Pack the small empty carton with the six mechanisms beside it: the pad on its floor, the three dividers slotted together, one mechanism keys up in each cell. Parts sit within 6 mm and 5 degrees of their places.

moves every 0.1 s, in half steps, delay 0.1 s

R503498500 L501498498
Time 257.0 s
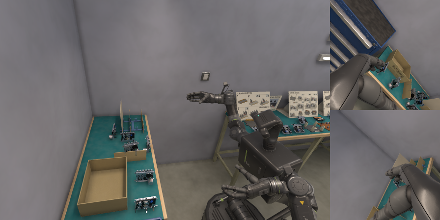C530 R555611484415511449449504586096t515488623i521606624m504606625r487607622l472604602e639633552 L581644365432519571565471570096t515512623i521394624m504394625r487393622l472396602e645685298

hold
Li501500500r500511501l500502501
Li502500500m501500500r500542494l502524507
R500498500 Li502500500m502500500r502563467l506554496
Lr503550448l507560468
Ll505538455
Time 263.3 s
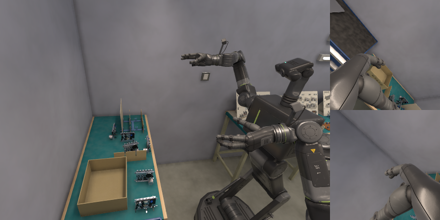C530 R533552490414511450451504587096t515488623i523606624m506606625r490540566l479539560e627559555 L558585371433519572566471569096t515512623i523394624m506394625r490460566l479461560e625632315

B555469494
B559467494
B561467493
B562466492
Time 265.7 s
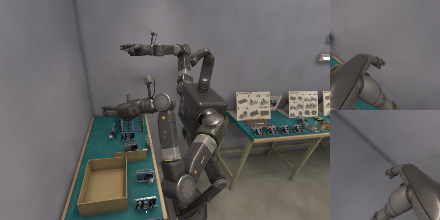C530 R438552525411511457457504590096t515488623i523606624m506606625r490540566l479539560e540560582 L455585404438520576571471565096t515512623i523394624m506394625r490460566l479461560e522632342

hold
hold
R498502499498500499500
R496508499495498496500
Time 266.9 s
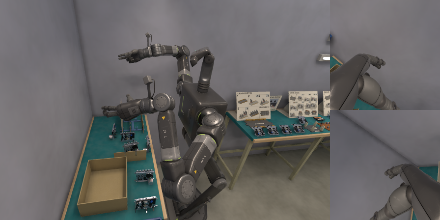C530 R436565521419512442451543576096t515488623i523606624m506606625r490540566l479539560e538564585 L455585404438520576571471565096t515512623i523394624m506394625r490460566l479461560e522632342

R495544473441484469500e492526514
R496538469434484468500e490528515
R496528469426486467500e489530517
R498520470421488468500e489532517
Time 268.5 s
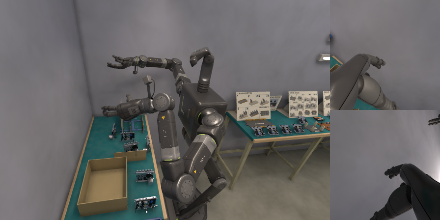C530 R412576535402478504493509401096t515488623i523606624m506606625r490540566l479539560e527593595 L455585404438520576571471565096t515512623i523394624m506394625r490460566l479461560e522632342

R449600584417536447500e486540504
R459618575424536445500e483540502
R472628565427536445500e486538502
R485632552432536444500e489536501
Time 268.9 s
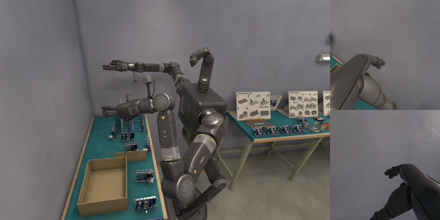C530 R402603554410532529459459419096t515488623i523606624m506606625r490540566l479539560e524601596 L455585404438520576571471565096t515512623i523394624m506394625r490460566l479461560e522632342

R496636540439534444500e487534500
R507636526444532445500
R516630515448528446500
R523622506454526448500
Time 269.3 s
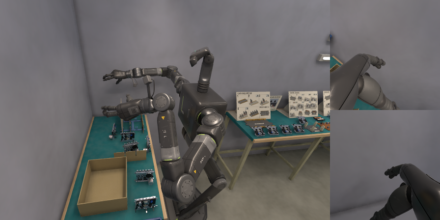C530 R402629561433569527430452446096t515488623i523606624m506606625r490540566l479539560e522607596 L455585404438520576571471565096t515512623i523394624m506394625r490460566l479461560e522632342

R531608496460522451500
R534596489465520454500
R535582484468516460500
R534570483474514465500
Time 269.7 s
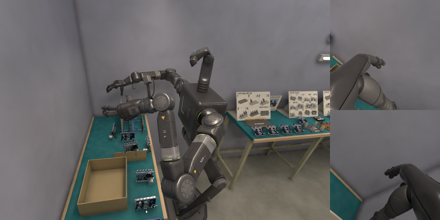C530 R409652560463592512410468470096t515488623i523606624m506606625r490540566l479539560e520613595 L454585404438520576571471565096t515512623i523394624m506394625r490460566l479461560e522632342

R531556484480512471500
R527542485483508476500e494508498
R521530486486506482500e494504498
R515516491493504487500e496502499
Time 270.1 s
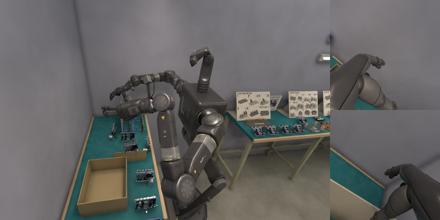C530 R416663556482598500404482480096t515488623i523606624m506606625r490540566l479539560e519615595 L454585404438520576571471565096t515512623i523394624m506394625r490460566l479461560e522632342

R508508493
hold
R501498498500500500500
hold
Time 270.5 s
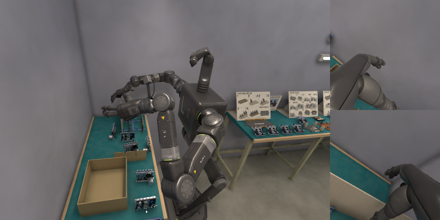C530 R417665556486599498403486482096t515488623i523606624m506606625r490540566l479539560e518615594 L455585404438520576571471565096t515512623i523394624m506394625r490460566l479461560e522632342

hold
hold
hold
R502494497
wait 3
Rt500502501i500495501m500498500
Rt500507501i500489501m500492500
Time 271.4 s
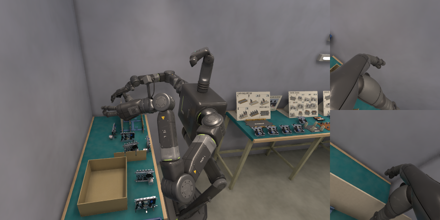C530 R417665555486599498403486482096t515488623i523604625m506606625r490540566l479539560e518615594 L455585404438520576571471565096t515512623i523394624m506394625r490460566l479461560e522632342

Rt500511501i500486501m500488500
Rt500512501i501488500m500488500
Rt500512500i501489500m500488500
Rt500512500i500489500m500488500
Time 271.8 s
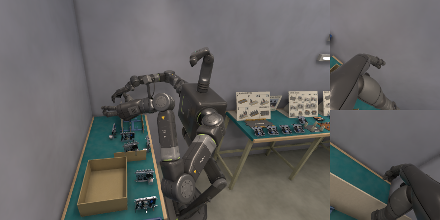C530 R417665555486599498403486482072t515502625i524587626m506591625r490540566l479539560e518615594 L455585404438520576571471565096t515512623i523394624m506394625r490460566l479461560e522632342

Rt500512500i500488500m500488500
Rt500512500i500489500m500488500
Rt500511500i500495500m500489500
Ri500496500m500495500
